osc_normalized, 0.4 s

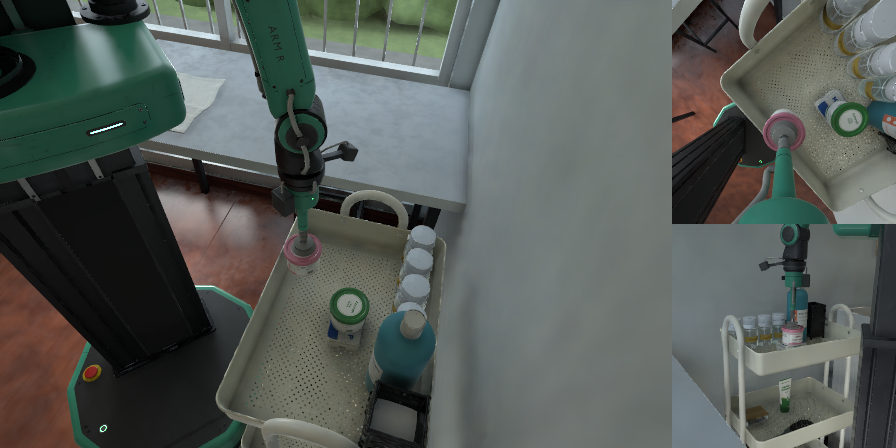R 205 330 817, 0 0 -100, 98 19 0, 0. Camera 596 127 1388, -54 38 -75, 52 85 5

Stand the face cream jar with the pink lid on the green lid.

[-0.005, -0.001, 0.018, 0.000, 0.000, 0.000, 1.00]
